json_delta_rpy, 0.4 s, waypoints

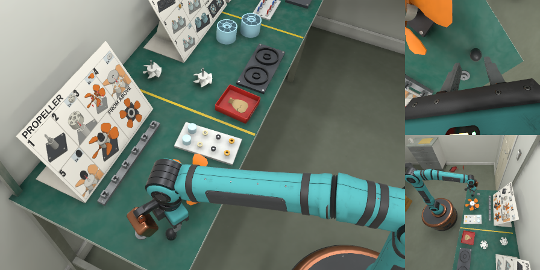R 671 154 888, 0 0 -100, -90 43 0, 47. Camera 395 512 1920, 27 -52 -81, -87 -49 2

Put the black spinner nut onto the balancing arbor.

{"arm": {"position": {"x": -2.5, "y": 11.3, "z": -51.1}, "rotation": {"roll": 0.4, "pitch": -0.1, "yaw": 5.9}}}
